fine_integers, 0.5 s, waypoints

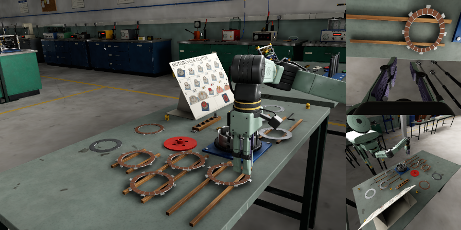R 586 404 100, -1 0 -100, -12 -99 0, 33. Base. Camera 402 1093 468, 47 -82 -31, -87 -49 -4
58599,40447,10025,31353,-1924,-138,3268,0,0,0

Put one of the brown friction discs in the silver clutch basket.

66685,39887,9017,31346,-2434,-30,3270,1,1,0
